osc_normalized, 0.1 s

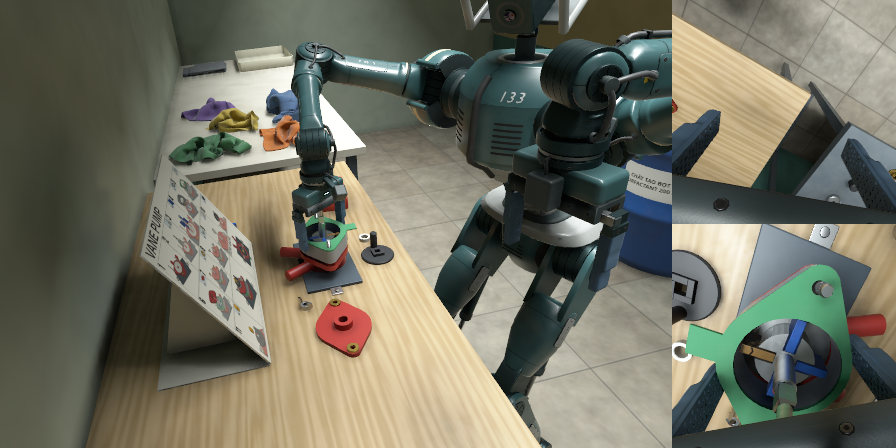R 447 -141 79, 0 -1 -100, 96 28 -1, 105. L 406 389 289, 0 0 -100, 0 100 0, 110. Base. Camera 850 689 624, -41 -77 -49, -86 50 -8

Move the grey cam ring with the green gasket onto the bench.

[0.004, 0.006, 0.131, 0.000, 0.000, 0.000, -0.72, 0.000, 0.000, 0.000, 0.000, 0.000, 0.000, -1.00, 0.000, 0.000, 0.000]
